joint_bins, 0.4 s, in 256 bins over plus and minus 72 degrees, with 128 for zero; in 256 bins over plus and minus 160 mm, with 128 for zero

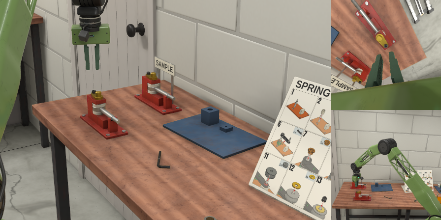R joints -16 44 89 0 47 165, 910 244 166, 0 0 -100, -52 86 0, 18. Torso joints 703. Base. Camera -493 -606 666, 86 37 -36, 40 -92 0

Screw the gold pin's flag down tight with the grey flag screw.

done
